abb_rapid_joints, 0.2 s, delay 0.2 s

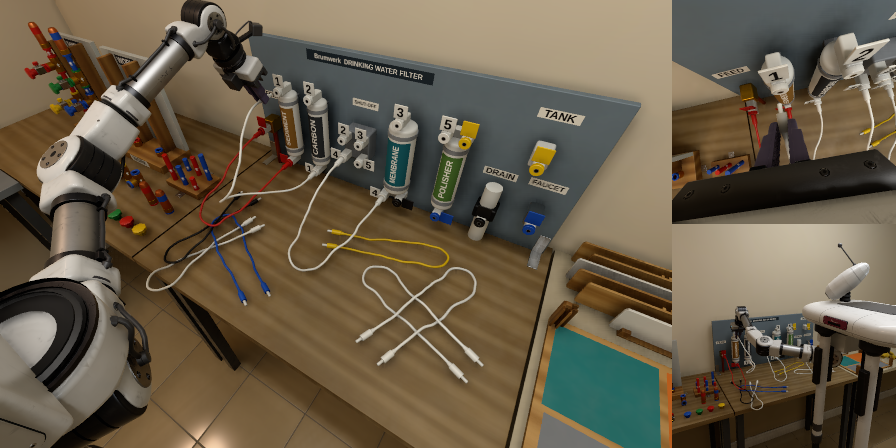R joints -63 94 67 67 -84 -85 -4, 869 318 304, 47 -1 -88, 0 -100 1, 12. Torso joints 664. Base. Camera 294 -296 684, 57 39 -72, 54 -84 -4
MoveAbsJ [-63.2,94.4,67.1,66.8,-83.7,-84.9,-3.7], vmax, fine, tool0;
g_MoveTo 12.4;
Set_torso [664.0];
Set_base [0.0,0.0,0.0];

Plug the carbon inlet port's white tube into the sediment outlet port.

MoveAbsJ [-60.2,94.9,67.4,62.7,-83.3,-84.8,-2.6], vmax, fine, tool0;
g_MoveTo 0.0;
